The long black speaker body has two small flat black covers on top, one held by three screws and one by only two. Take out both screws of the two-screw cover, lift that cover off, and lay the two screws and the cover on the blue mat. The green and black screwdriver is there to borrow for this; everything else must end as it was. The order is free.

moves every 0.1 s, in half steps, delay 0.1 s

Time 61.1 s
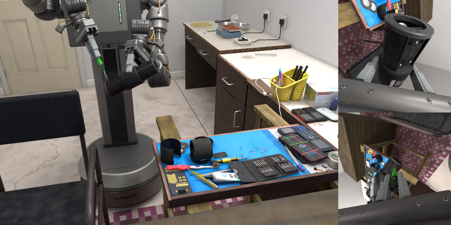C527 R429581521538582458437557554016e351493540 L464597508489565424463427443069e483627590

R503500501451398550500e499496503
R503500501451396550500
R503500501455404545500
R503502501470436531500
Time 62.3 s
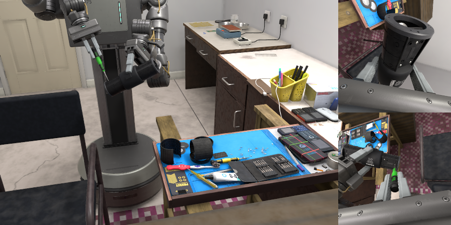C527 R429580522541581458411525461016e349492540 L463597508488565425464426443069e482627590

R497496502542588459500e505494504
R497500502548600453500
R498500501549602450500
R497500502547604451500e506502498
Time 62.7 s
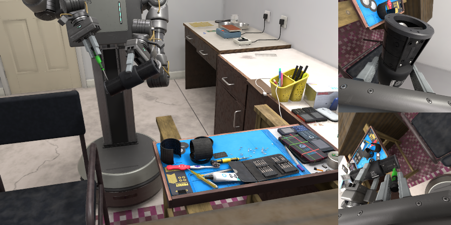C527 R429580522539582458417551523016e350491541 L463597509488564424464426443069e481627590

R497500502547602451500
R499500503548602453500e502502499
R499502503550602452500
R499502503549602450500e496504498
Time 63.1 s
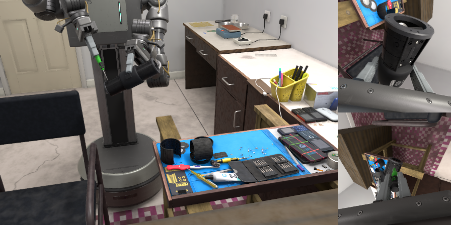C527 R428580522536584459473551582016e350492541 L463597509488565425464426443069e481627590

R500502504549604450500
R500498504547602451500
R502498503548602453500
R502498503549602450500
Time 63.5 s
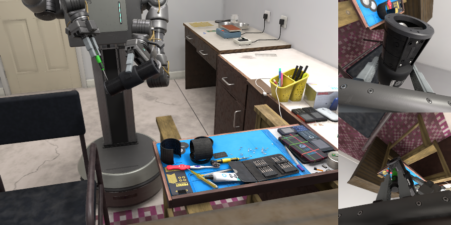C527 R428580523537585462547518586016e349493540 L463597509488564425464426443069e481627590

R501500502549602450500e490510495
R501500502550602452500
R501498502548602453500
R504498502548602453500
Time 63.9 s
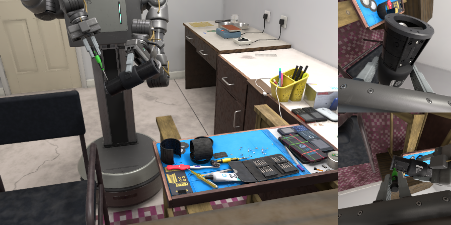C527 R429580523539585464590473534016e347495538 L463597509488565425464426443069e481627590

R503498501550604452500e492510495
R503498501549602450500
R502498499549604450500
R502498499550602452500e498508497
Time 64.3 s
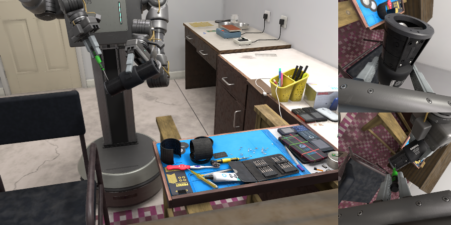C527 R429580523542583464573446459016e345498537 L463597509488565425464426443069e481627590

R502498499550602452500
R502498499548602453500
R500500500548604453500
R499500498549602450500e503504498
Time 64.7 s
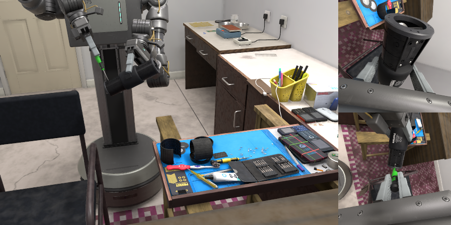C527 R430580523543582462508455411016e344500536 L463597509488564425464426443069e481627590

R499500498549602450500
R499498498549604450500
R499498498539582461500
R500500500520544480500
